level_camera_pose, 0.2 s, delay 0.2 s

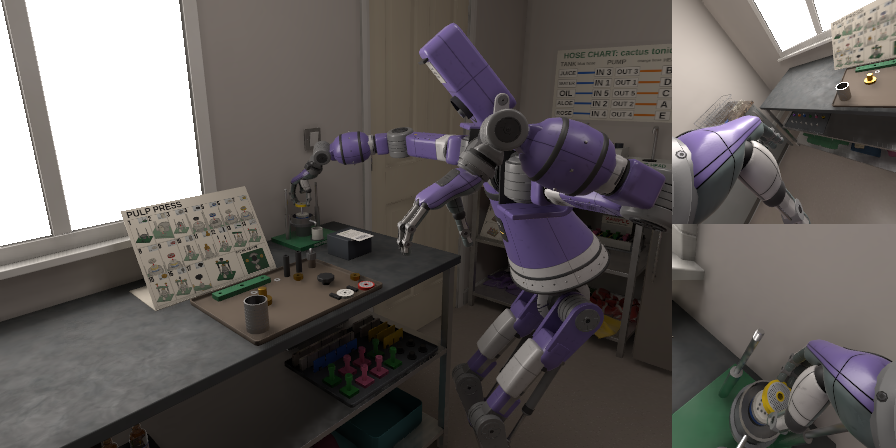R -150 458 1818, 0 100 0, -79 0 61, 42, tips 15 15 124, 24 72 125, 6 72 125, -10 41 59. L 169 289 816, 0 100 0, 99 0 11, 96, tips 15 12 123, 21 -106 124, 4 -106 125, -13 -107 122. Base. Camera 611, -1 29 96, 100 3 0
R462614705500600500421500561042t500500500i500500500m500500500r500500500 L542572454500600500599500511096t500500500i500500500m500500500r500500500 B500500500

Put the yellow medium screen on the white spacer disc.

R463615705500600500421500561028t501507499i500498500m500497499
